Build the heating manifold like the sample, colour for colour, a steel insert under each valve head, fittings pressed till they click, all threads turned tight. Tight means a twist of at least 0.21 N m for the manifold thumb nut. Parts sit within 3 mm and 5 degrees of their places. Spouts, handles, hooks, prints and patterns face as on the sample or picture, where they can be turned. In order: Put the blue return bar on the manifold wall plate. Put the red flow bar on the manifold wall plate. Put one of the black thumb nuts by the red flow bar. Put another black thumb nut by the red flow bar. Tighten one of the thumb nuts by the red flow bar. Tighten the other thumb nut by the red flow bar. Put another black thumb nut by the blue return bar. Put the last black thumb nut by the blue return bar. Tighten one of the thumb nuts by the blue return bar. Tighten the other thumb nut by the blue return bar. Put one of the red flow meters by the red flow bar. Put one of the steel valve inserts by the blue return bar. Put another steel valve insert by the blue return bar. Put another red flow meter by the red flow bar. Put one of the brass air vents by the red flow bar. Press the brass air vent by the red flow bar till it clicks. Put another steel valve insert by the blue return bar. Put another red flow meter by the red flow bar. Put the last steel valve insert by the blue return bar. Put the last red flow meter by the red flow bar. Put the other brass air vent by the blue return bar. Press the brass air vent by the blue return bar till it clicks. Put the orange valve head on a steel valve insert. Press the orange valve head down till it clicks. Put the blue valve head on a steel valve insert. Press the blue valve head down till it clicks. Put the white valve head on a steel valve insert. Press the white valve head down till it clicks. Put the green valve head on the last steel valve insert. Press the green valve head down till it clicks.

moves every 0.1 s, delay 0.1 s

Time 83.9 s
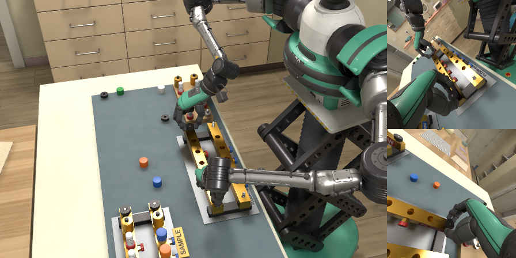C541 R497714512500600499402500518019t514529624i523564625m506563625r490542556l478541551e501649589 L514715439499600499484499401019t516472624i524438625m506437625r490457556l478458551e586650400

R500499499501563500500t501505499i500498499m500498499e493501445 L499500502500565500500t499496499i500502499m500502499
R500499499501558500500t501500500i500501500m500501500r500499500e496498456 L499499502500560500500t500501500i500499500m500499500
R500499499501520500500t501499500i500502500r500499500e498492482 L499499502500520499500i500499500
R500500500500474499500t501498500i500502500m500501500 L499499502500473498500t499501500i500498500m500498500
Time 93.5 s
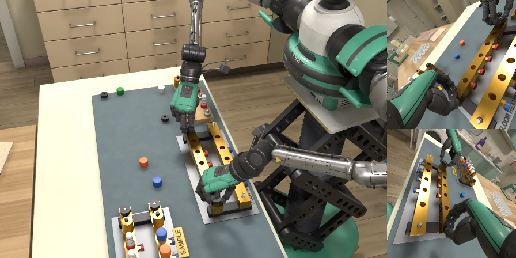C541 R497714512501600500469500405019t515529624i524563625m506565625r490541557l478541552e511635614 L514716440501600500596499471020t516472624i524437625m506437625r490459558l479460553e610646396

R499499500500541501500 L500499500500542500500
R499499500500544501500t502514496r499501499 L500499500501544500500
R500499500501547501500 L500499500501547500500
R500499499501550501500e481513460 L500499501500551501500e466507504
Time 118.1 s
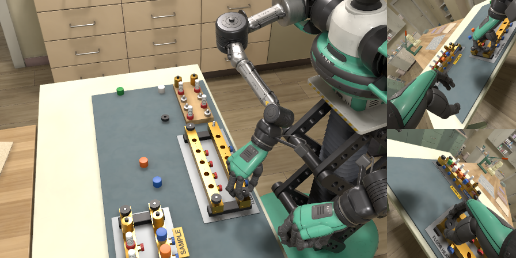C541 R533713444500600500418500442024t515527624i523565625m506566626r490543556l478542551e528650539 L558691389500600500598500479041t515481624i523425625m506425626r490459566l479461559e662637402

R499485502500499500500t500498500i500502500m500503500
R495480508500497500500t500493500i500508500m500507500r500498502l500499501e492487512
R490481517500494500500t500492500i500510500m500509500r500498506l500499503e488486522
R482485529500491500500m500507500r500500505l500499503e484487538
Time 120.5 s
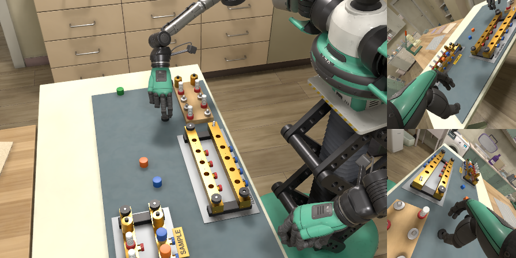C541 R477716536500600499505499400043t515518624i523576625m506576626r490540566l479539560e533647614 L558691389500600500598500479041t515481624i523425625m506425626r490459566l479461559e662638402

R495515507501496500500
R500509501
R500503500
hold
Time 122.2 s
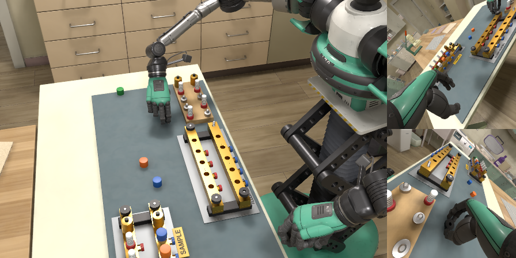C541 R475726538500600500510500400023t515527624i523565625m506565626r490540566l478539560e531651610 L558691389500600500598500479041t515481624i523425625m506425626r490459566l479461559e662638402

Ri500495500
R500496500t500502500i500499500m500498499 L499500503500499500500t500497500i500501500m500502500
R501490500t501510498i500498499m500495498r500500498l501500499 L497501508t501493499i500503500m500504499r500500499l500500499
R507481496t501514497i500498499m500494498r500500497l501500497 L493503517500497500500t500498500i500501500m500501500r500501500l500500501
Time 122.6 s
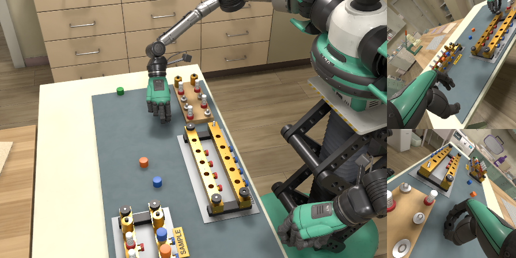C541 R475724538500600500510500400022t515527625i524563625m506564625r490540566l478539560e531650611 L557692390500600500598500480037t515479624i523426625m506427625r490459566l479461559e662638402

R518473490t500510498m500495499 L488506527500495500500t500501500
R531468484t500510498i499496499m500494498r500500497l501500497 L484509536500492500500r500500501l500500501
R540469480r500500497l501500498 L481511543500490500500
R545472477500500500500t500511497i499495499m500493497r500500497l500500498e508485512 L479512546500489500500t500501500
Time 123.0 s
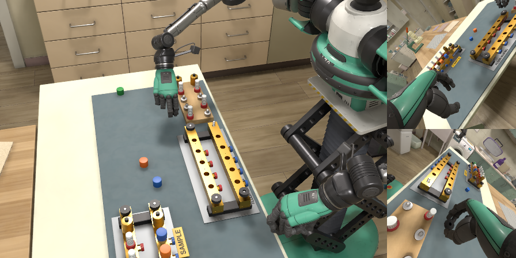C541 R484714534500600500510500400020t516528624i524563625m506564626r490540563l479539556e533647615 L552694401501600500599499488037t515479624i523426625m506427625r490460566l479461560e660637401

R547475475t501513496i499495498m500492497r500500497l500500498 L478513547500489500500
R548478474t501514496i499494498r500500497l500500498 L478513547500488501500
R548482474l500501498 L479514547500488501500
R543490478m499492497r500501498l500501498 L479514547500488500500
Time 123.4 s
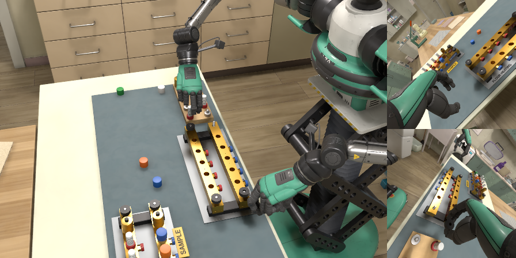C541 R505704522500600500510500401020t516529624i523563625m507564625r490540559l479540554e537641620 L543700422500600500600500506038t515480624i523426625m506427625r490460566l479461560e647639396

R534501482r500501498l500501498 L479514546500489500500e450508493
R522511489 L480513543500490500500
R510516495500500500500 L482510537500492501500
R503513499r499501499l500501499e499500499 L487509528500494500500
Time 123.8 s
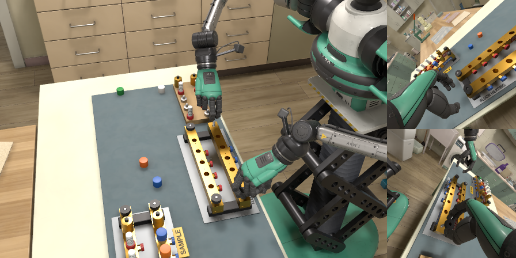C541 R515707517500600500510500401020t516529624i523563625m506563625r490540557l478541552e536642619 L535706440500600500598500519038t515480624i523426625m506427625r490460566l479461560e627642395

R501507500 L493509517500496500500
L497507508
Rr500502499
hold
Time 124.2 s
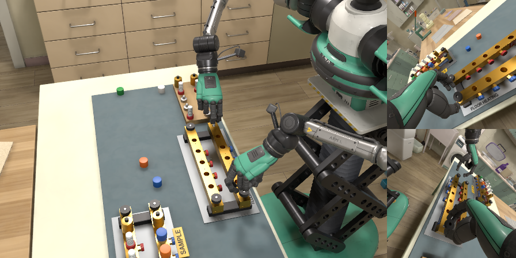C541 R516708517500600500510500401020t516529624i523563625m506563625r490541556l478542551e536642619 L533708444500600500597500523038t515480624i523426625m506427625r490460566l479461560e621644395

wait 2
R500501500
R500503499
R500505499
R500506499
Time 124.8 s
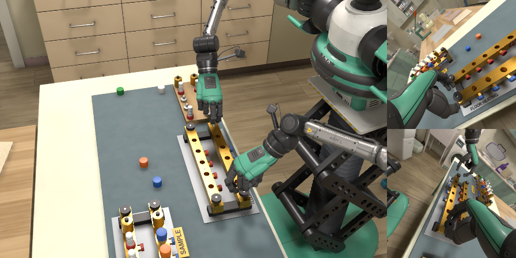C541 R515709517500600500510500401020t516529624i523563625m506563625r490543556l478542551e536642618 L533708444500600500597500522038t515480624i523426625m506427625r490460566l479461560e621644395

R500506500
R500505500
R500503500
hold
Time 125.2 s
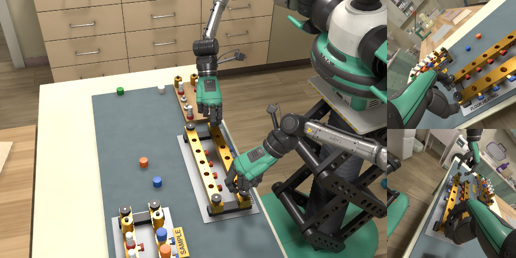C541 R515712517500600500510500401020t516529624i523563625m506563625r490543556l478542551e535643618 L533708444500600500597500522038t515480624i523426625m506427625r490460566l479461560e621644395

hold
R500500500
hold
R500501500t500515496 L500502500t500498500i500501500m500501500
R500502500m500491496 L499507500t500493499i500504499m500504499r500500498l500500498
R500503500 L499512500t500498500i500501500m500502500r500500499l500500499
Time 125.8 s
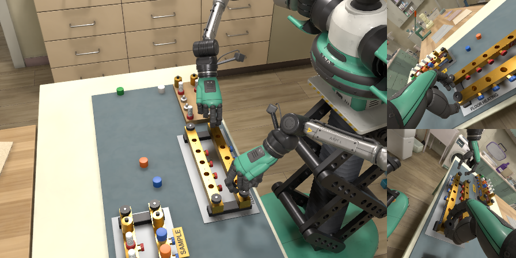C541 R515712517500600500510500401020t516529624i523563625m506564625r490543556l478542551e535643618 L533709444500600500597500522037t515479624i523427625m506427625r490460566l479461560e621644395

L499513500t500501500i500501500r500500501
L500511500500499500500t500498501i500503501m500504501r500500501l501500501
L500506500i500504500m500505500
L500502500i500505500m500506500
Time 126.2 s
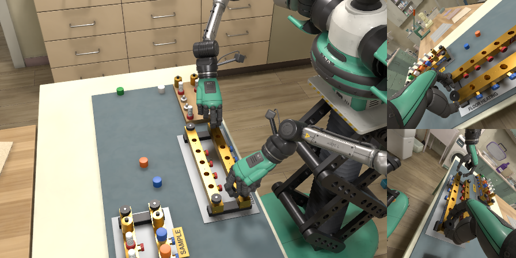C541 R515713517500600500510500401020t516528624i523563625m506563625r490543556l478542551e535643618 L532714444500600500597500523031t515476624i523430626m506431626r490460566l479461559e620646395

Lt500495500i500506500m500506500
L500500500t500495500m500506500
Lt500499500i500505500m500501500
R500500500500508500500 L500500500500509500500i500506500
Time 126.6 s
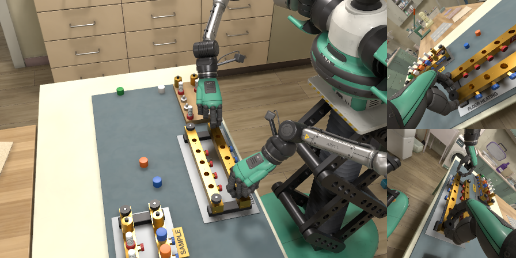C541 R515713517500600500510500401020t516528624i523563625m506563625r490543556l478542551e535643618 L532714444500600500597500523022t515473625i524436626m506436626r490460566l479461560e620646395

R499500500500524500500 L500501500500525500500t500495499i500502500m500504499
R500500500500536501500 L501501500500537500500t500489498i500503499m500507498r500500498l500500499e515490498
R500500500500539501500 L501500499501541500500t500485496i499505498m500508497r500500497l500500497
R499500500500539501500 L500500499501541500500t500484495i499507497m500509496
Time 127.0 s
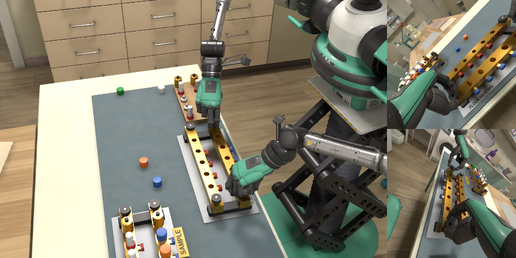C541 R516713517500600500483500401019t515529624i523563625m506563625r490543556l478542551e537643620 L533714445501600500600499495020t516472625i524437626m506436626r490460566l479461559e624644395

R499500500500539500500 L500500500501540501500t500483495i498508497m499510496r500500497l501500497
R499499500500539501500 L500500500500540501500r500500497l501499498
R499499499500538501500 L500500500500540501500t499484495l501499498
R499500499500539501500 L499500500500541500500m500510496r500500497l500500498
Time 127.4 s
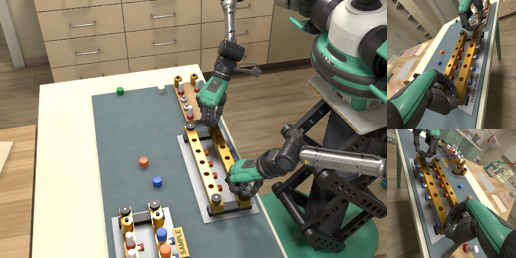C541 R516713517500600500431500428020t515529624i523563625m506564625r490543556l478542551e536647617 L533714444500600499578499437019t517471625i523437625m506437626r490460562l479460555e623642395

R500500499500545501500 L499500500501547500500e472504504
R500500499500551501500 L499500500501553500500r500500497l500500498
R499500499500554501500e478519452 L499499500501557501500
R500500499500555500500 L499499501501558501500
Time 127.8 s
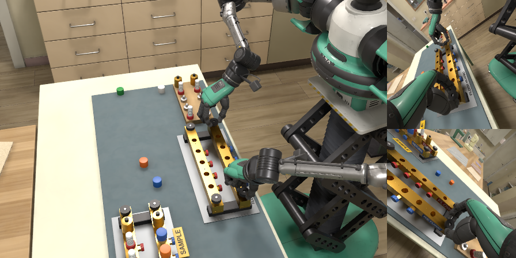C541 R516713517500600500403500474020t515529624i523563625m506564625r490543556l478542551e530652608 L533715444500600499532499405019t517471624i523437625m506437626r490460559l479460554e614644396

R500500500500555500500e485514448 L499499501501559500500t498484495r500499498l500499498e450504520
R500500500501555500500t502512497i500497499m500493498e485500449 L499500501500558500500t498488496i500506498m500507497r500499499l500499499
R500500499501554500500t501504499i500499500m500497499e484480451 L499499501500558500500t499496499i500502499m500502499l500500501
R500500499501547500500t500499500i500501500m500501500e486467458 L499499502500551500500t500501500i500499500m500499500r500501501l500501501
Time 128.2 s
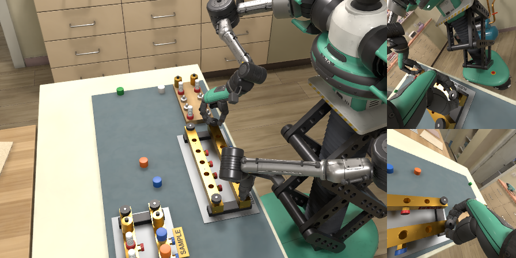C541 R515713517500600499417500556020t514529624i524563625m507564626r490543556l478542551e522655584 L533715444499600500447500415019t517471624i524437625m506437626r491459557l479459552e591646406

R500500500500509500500t501498500i500501500e492464484 L500499502500512499500t500501500i499498500m500499500
R500500500500467499500t501498500i500502500m500501500e498468514 L500500501499469499500t499501500i499498500m500498500
R501499501500442498500t501497500i500503500m500502500 L501499500499443499500t498502500i499498500m500497500
R502499501501437499500t500494500i500506500m500506500r500499501l500499501e508476547 L501499500500437500500t499505500i500495500m500493500r500500501l501500501
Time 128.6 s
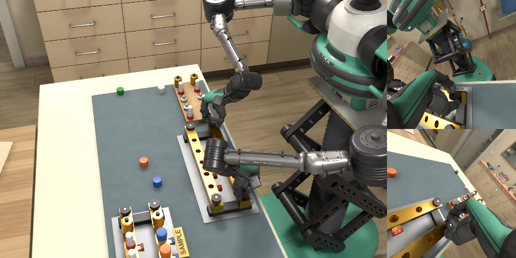C541 R515713516499600499416500554024t515526624i524564625m507566626r490543556l478542551e520643585 L532715444500600500446500416024t517473624i523434625m506435626r491460558l478460553e595646404

R501500502500436499500t500494500i500506500r500499502 L501499500500436500500t499506500i500494500r500500502l500500503
R501500501500437499500t500497500i500505500r500498506l501498505e521483558 L500500500500437500500t499504500i501495500r499499505l500501503e552492482
R501499501500442499500r500499504l501499504 L500499500501443500500t499501500m500498499r500500504
R501499501500448500500r500498504l501498504e524490544 L501499500501449500500m500500499l500500502
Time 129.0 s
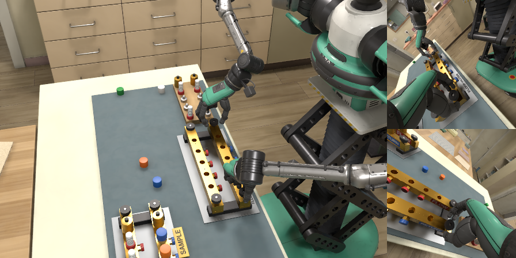C541 R516713517500600500405500470036t514521624i524571625m507571626r490541560l478540554e527636606 L532715444500600499530499405035t516479625i523428625m506428626r490460561l478461555e615644396

R500499501499452500500r500498503l501499503 L501500500500453500500r500500502l501500502
R500500500499456499500r500499503e516489523 L500500500500457500500r500500502
R499501500499459498500l500500502 L501500501500460500500l500500502
R499500500500462499500r500500502 L500500501500462500500r500500502l500500502e511505499
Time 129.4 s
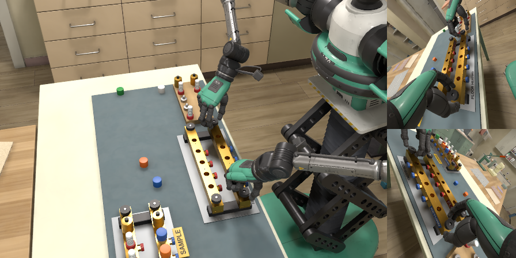C541 R516713517500600501442501419036t514521624i524571625m507572626r490539564l479539558e534632616 L533715444500600500581499441035t515478625i524428625m506428625r490460564l479461557e624641395

R499498500499465499500r500500502l500500501 L499499500500465500500e507511500
R499498500499469499500l500500501 L499500500500468500500
R498498499499471499500r500501501e498504497 L500499499500470500500
R499500499499471500500e498519501 L499499500500471500500e493508501
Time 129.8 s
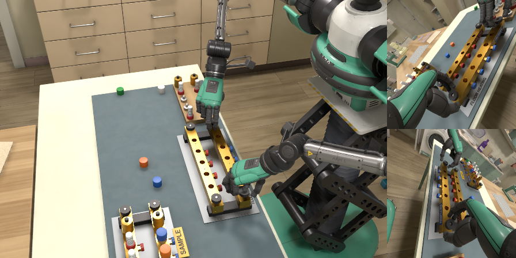C541 R516713517500600500480500402036t514521624i524571625m507572626r490539565l479539559e534627615 L533715444501600500598499479035t515478625i524428625m506428625r490460566l479461559e626645395

R500501501500466499500e497529501 L499499500500467500500
R500501501500459499500e493533493 L500501501500460500500
R499498500499453499500 L499499500500454500500
R499499499499447499500 L500500500500447499500
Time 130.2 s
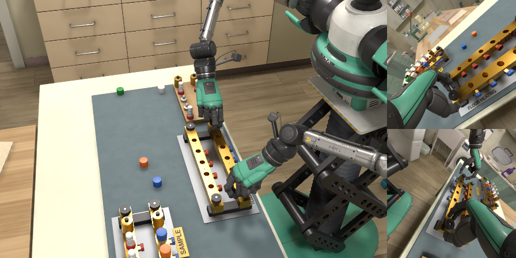C541 R515713517500600501526501403036t514521624i524571625m507572626r490540566l478539559e532637614 L533714444500600500597500525035t515478625i524428625m506428625r490460566l479461559e621648396

R499499499499441500500t501503500i500499500m500497500 L500501500500441499500t500497500i500502500m500502500
R500500499499437500500t500505500i500496500m500494500e477506449 L500501500499438499500t500494500i500505500m500504500e444521525
R500500499500438499500t500505500 L500500500499439498500i500505500m500504500e448517527
R499499499500458500500t500505500i500496500m500494500 L500499501499458498500t500495500i500505500m500504500
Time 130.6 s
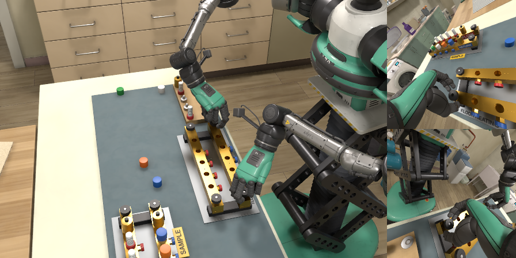C541 R515713517500600499592499460029t515524624i524569625m507568626r490540566l478539559e522642593 L532714444499600501542500591028t515475625i524431625m506431625r490460566l479461559e598657405

R499500500501481500500t500504500i500496500m500494500 Lt500500499i500505500m500504500
Rt500504500i500496500m500494500 Lt501500500i500505500m500504500
Rt500504500i500501500m500500499 Li500505500m500504500
Rt500503499i500499500m500497499 L501500500500500500500i500501500m500505500
